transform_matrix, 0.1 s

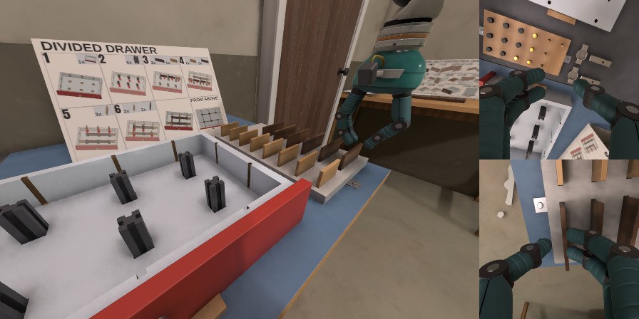R 322 -407 65, -1 0 -100, 99 11 -1, 15, tips 0 -17 145, 12 16 146, -12 16 147. L 393 366 234, 0 -1 -100, 91 41 0, 31, tips 0 25 145, 12 -23 147, -12 -23 147. Base. Head -30 30. Camera 186 -46 189, 75 -44 -50, -50 -86 0
right matrix: -0.105 0.994 -0.007 0.322 0.994 0.105 -0.001 -0.407 0.000 -0.007 -1.000 0.065; gripper: 0.015; thumb: 0.000 -0.017 0.145; index: 0.012 0.016 0.146; middle: -0.012 0.016 0.147
left matrix: -0.407 0.913 0.000 0.393 0.913 0.407 -0.006 0.366 -0.006 -0.002 -1.000 0.234; gripper: 0.031; thumb: 0.000 0.025 0.145; index: 0.012 -0.023 0.147; middle: -0.012 -0.023 0.147
base: 0.000 0.000 0.000
head: -0.528 0.524

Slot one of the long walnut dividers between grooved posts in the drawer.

right matrix: -0.127 0.992 -0.005 0.322 0.992 0.127 -0.001 -0.407 -0.001 -0.005 -1.000 0.060; gripper: 0.016; index: 0.012 0.015 0.146
left index: 0.012 -0.024 0.147; middle: -0.012 -0.024 0.147
head: -0.526 0.524
